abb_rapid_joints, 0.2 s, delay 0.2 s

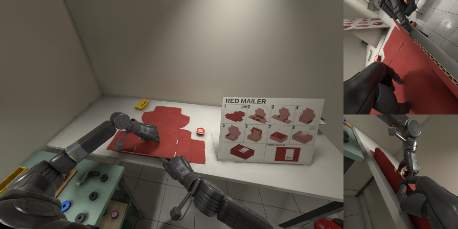R joints 37 18 -77 114 1 -44 37, 342 151 842, 32 39 -86, 43 75 50, 0, tips 32 78 95, 30 105 123, 5 40 64, -10 37 59, -22 38 55. L joints 18 54 -17 103 80 -64 -68, 454 302 837, 36 7 -93, -20 98 0, 27, tips 14 -18 124, 14 -75 126, 6 -43 74, -10 -40 66, -22 -39 60. Torso joints 290. Base. Head 22 38. Camera 85 32 1391, 71 30 -64, 38 -93 -1
T_ROB_R: MoveAbsJ [37.5,18.3,-77.2,113.9,1.2,-43.8,36.5], vmax, fine, tool0;
T_ROB_R: g_MoveTo 0.0;
T_ROB_R: Set_thumb [32.4,77.9,94.9];
T_ROB_R: Set_index [30.4,105.1,122.6];
T_ROB_R: Set_middle [5.4,39.9,63.6];
T_ROB_R: Set_ring [-9.8,37.1,58.9];
T_ROB_R: Set_little [-21.6,37.9,54.7];
T_ROB_L: MoveAbsJ [18.0,53.7,-16.7,103.1,79.5,-63.9,-68.4], vmax, fine, tool0;
T_ROB_L: g_MoveTo 26.7;
T_ROB_L: Set_thumb [14.1,-17.7,124.4];
T_ROB_L: Set_index [14.4,-75.4,125.6];
T_ROB_L: Set_middle [6.3,-43.5,74.1];
T_ROB_L: Set_ring [-9.8,-40.1,66.2];
T_ROB_L: Set_little [-21.6,-39.0,59.7];
Set_torso [290.4];
Set_base [0.0,0.0,0.0];
Set_head [22.1,37.9];

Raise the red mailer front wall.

T_ROB_R: MoveAbsJ [63.1,16.7,-84.8,103.7,39.1,-45.2,24.4], vmax, fine, tool0;
T_ROB_R: Set_thumb [32.3,78.1,94.7];
T_ROB_R: Set_index [26.3,114.0,116.9];
T_ROB_R: Set_middle [5.4,39.9,63.5];
T_ROB_R: Set_ring [-9.9,38.1,58.8];
T_ROB_R: Set_little [-21.5,37.9,55.0];
T_ROB_L: MoveAbsJ [17.6,52.7,-17.6,100.9,79.8,-63.8,-70.4], vmax, fine, tool0;
T_ROB_L: g_MoveTo 34.5;
T_ROB_L: Set_thumb [17.9,-13.9,125.3];
T_ROB_L: Set_index [17.5,-82.5,125.6];
T_ROB_L: Set_middle [6.3,-43.6,74.5];
T_ROB_L: Set_ring [-9.9,-40.4,66.1];
T_ROB_L: Set_little [-21.0,-39.1,59.8];
Set_torso [289.3];
Set_base [0.1,0.0,0.0];
